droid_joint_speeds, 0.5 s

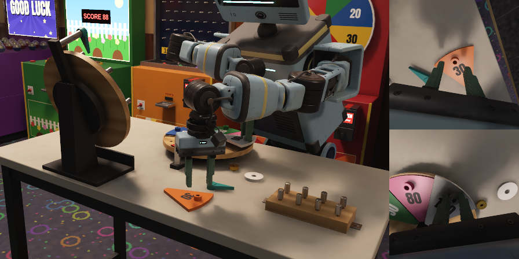R joints 129 -11 -96 89 -80 82 -62, 371 147 921, 0 0 -100, 34 94 0, 19. L joints 116 22 -81 41 83 -93 -99, 688 279 899, -1 -1 -100, 89 -46 0, 40. Torso joints 380. Base. Camera 1312 956 1304, -64 -71 -29, -75 66 3

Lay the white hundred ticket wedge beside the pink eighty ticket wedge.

[-0.05, 0.10, 0.00, 0.06, -0.04, -0.08, -0.02, 1.00, 0.00, 0.00, 0.00, 0.00, 0.00, 0.00, 0.00, 0.64, 0.000, 0.000, 0.000, 0.000]
